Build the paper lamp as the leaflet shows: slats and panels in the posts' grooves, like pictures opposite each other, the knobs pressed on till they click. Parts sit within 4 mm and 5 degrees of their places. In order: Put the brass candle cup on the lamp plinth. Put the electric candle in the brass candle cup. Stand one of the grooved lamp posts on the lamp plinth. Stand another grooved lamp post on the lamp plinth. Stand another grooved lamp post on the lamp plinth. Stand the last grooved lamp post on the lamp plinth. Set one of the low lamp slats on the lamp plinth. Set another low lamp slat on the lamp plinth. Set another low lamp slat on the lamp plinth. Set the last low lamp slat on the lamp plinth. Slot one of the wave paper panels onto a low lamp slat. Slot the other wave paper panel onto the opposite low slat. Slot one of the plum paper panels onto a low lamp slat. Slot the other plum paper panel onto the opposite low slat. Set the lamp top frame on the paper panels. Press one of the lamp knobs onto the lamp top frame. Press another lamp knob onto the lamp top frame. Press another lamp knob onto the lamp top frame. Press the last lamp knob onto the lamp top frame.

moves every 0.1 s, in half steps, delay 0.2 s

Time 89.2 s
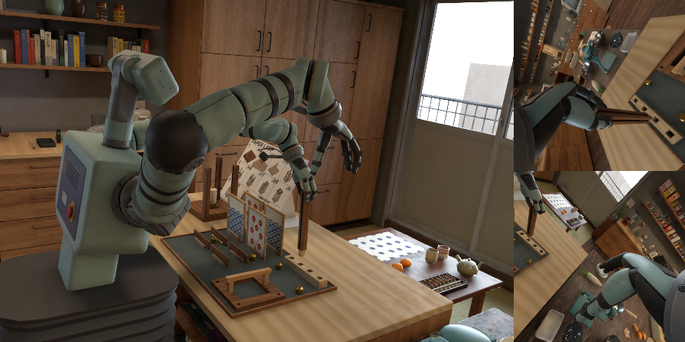C515 R543554475500600501585500553081t513490603i518589604m503589605e472533414 L542600569522596514446500584014t512474606i518446606m503447605e456559612

L441494494
L456500493
L476500496
hold
L496498499
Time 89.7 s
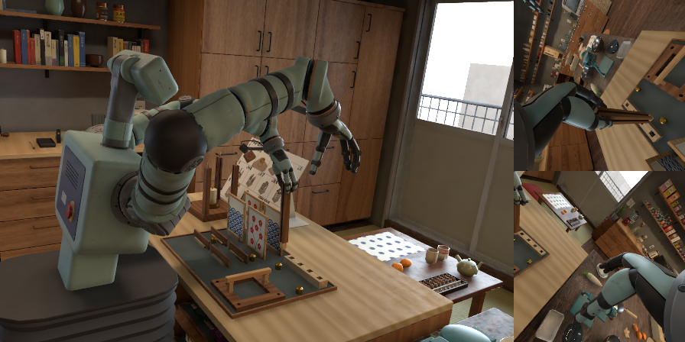C515 R543554475500600500585500553081t513490603i518589604m503589605e472533414 L528597569523596514446500584014t512474606i518446606m503447605e446553622

hold
B499500500
B490500500
B476499501
B465499502
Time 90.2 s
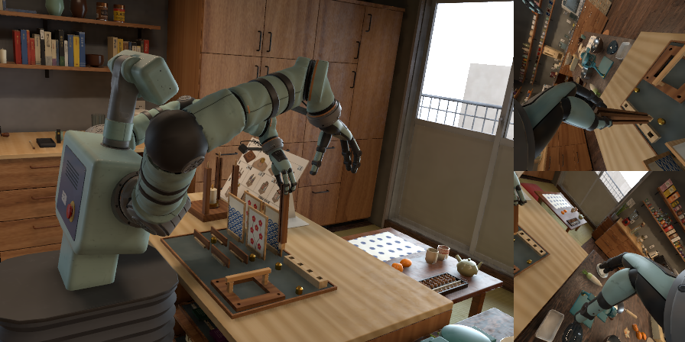C515 R543555475500600500585500553081t513490603i518589604m503589605e472533414 L527597568522597514446500584014t512474606i518446606m503447605e445553622

B463499502
B470499501
B485499500
hold
hold
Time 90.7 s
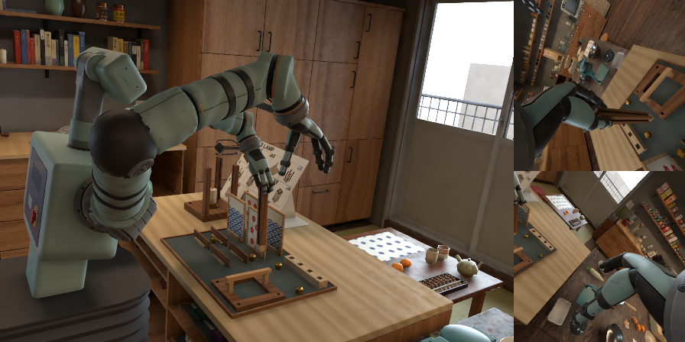C515 R526553464501600501585498553081t513490603i518589604m503589605e459533405 L510595558523596515446500584014t512474606i518446606m503447605e431552613

hold
hold
hold
hold
L499498501
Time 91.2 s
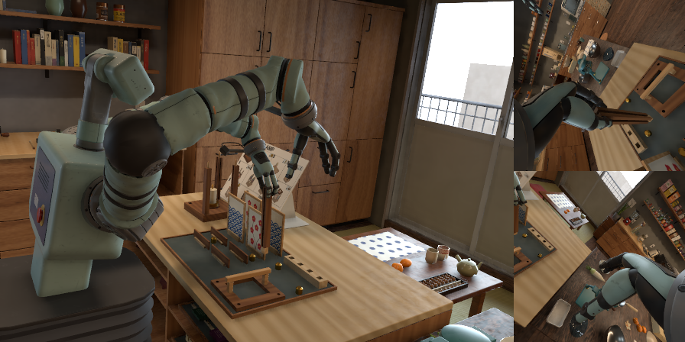C515 R529554466500600501585499553081t513490603i518589604m503589605e458533405 L513597559522597514446500584014t512474606i518446606m503447605e431552613

hold
hold
hold
Le503514503
Le507536507
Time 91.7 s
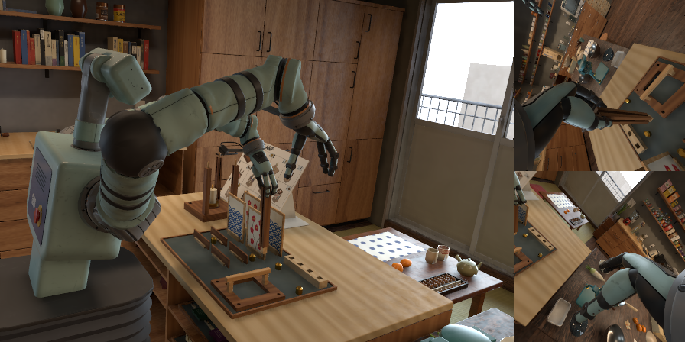C515 R530555467500600500585500553081t513490603i518589604m503589605e459533405 L514597560522597514446500584014t512474606i518446606m503447605e431553612

Le510546507
hold
hold
hold
hold
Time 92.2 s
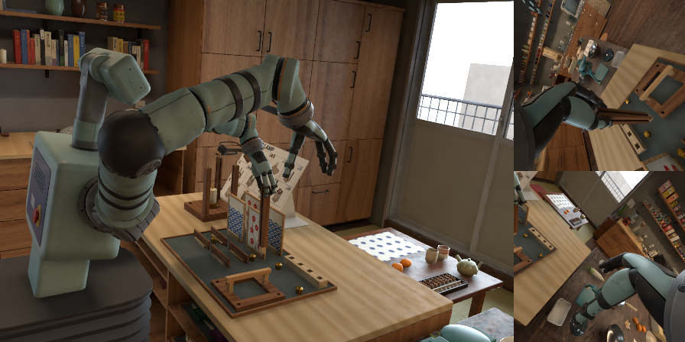C515 R529554466500600500585500553081t513490603i518589604m503589605e459533405 L513597559522597514446500584014t512474606i518446606m503447605e432560614

L494482500
L496466501
L497452500
L496440499
L479434493
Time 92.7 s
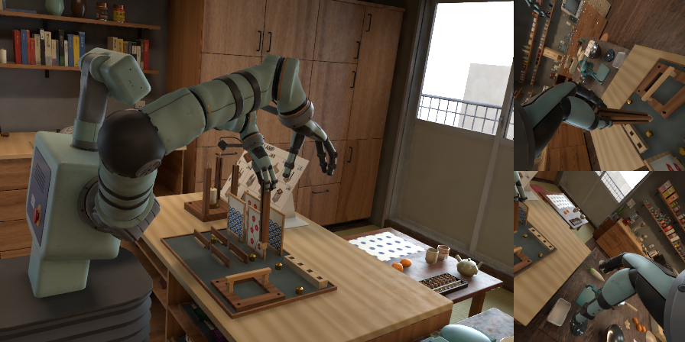C515 R529554466500600500585499553081t513490603i518589604m503589605e459533405 L513592560522597514446500584014t512474606i518446606m503447605e432558614

L469432489
L486446497
L511466509
L518494510
L513518504
